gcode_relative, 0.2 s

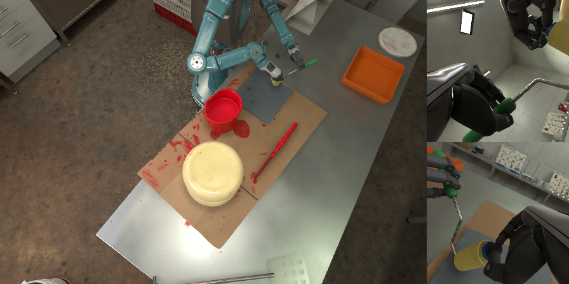R 411 -335 112, 23 25 -94, 91 -39 12, 5, tips 18 32 106, 18 60 109, 6 45 63. L 524 -234 137, 70 -66 -26, 15 50 -85, 16, tips 16 -29 124, 21 -59 125, 4 -60 125. Base. Camera 337 -1195 1160, -9 35 -93, 94 35 4

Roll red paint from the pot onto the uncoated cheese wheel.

T1 G91 G1 X-0.4 Y-1.7 Z3.4 A0.0 B0.0 C0.0 S0.0
T2 G91 G1 X0.0 Y0.0 Z0.0 A0.0 B0.0 C0.0 S1.1
